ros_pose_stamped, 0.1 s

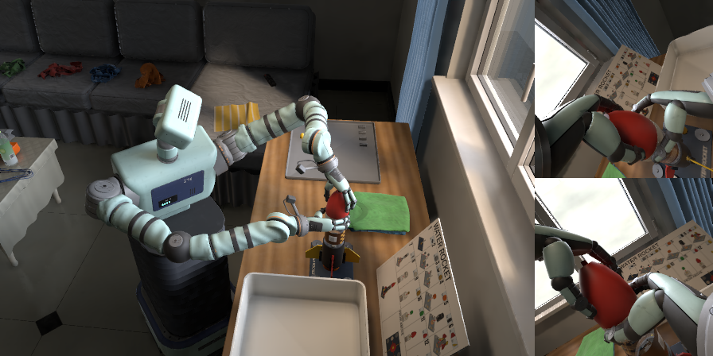R 537 355 260, -36 91 -21, 93 36 -1, 63, tips 8 4 104, 16 79 105, 2 80 105. L 536 357 298, 0 -2 -100, -95 -32 0, 58, tips 12 -6 104, 18 -76 106, 3 -76 105. Base. Camera 1295 -353 1242, -66 40 -63, 54 84 -2
right_pose: {position: {x: 0.5369, y: 0.3551, z: 0.2605}, orientation: {x: -0.440, y: -0.642, z: -0.352, w: 0.520}}
right_gripper: {position: 0.0629}
right_thumb: {thumb_x: 0.0076, thumb_y: 0.0037, thumb_z: 0.1042}
right_index: {index_x: 0.0160, index_y: 0.0787, index_z: 0.1050}
right_middle: {middle_x: 0.0022, middle_y: 0.0797, middle_z: 0.1053}
left_pose: {position: {x: 0.5361, y: 0.3575, z: 0.2982}, orientation: {x: 0.812, y: -0.583, z: 0.005, w: 0.007}}
left_gripper: {position: 0.0580}
left_thumb: {thumb_x: 0.0124, thumb_y: -0.0055, thumb_z: 0.1043}
left_index: {index_x: 0.0176, index_y: -0.0758, index_z: 0.1057}
left_middle: {middle_x: 0.0033, middle_y: -0.0764, middle_z: 0.1050}
base: {forward: 0.0000, left: 0.0000, turn_left: 0.000}

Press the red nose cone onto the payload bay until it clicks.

right_pose: {position: {x: 0.5362, y: 0.3544, z: 0.2605}, orientation: {x: -0.437, y: -0.643, z: -0.356, w: 0.519}}
right_gripper: {position: 0.0482}
right_thumb: {thumb_x: 0.0132, thumb_y: 0.0317, thumb_z: 0.1017}
right_index: {index_x: 0.0170, index_y: 0.0588, index_z: 0.1050}
right_middle: {middle_x: 0.0032, middle_y: 0.0697, middle_z: 0.1048}
left_pose: {position: {x: 0.5363, y: 0.3576, z: 0.3017}, orientation: {x: 0.812, y: -0.583, z: 0.003, w: 0.008}}
left_gripper: {position: 0.0429}
left_thumb: {thumb_x: 0.0134, thumb_y: -0.0284, thumb_z: 0.1013}
left_index: {index_x: 0.0167, index_y: -0.0647, index_z: 0.1059}
left_middle: {middle_x: 0.0036, middle_y: -0.0683, middle_z: 0.1049}
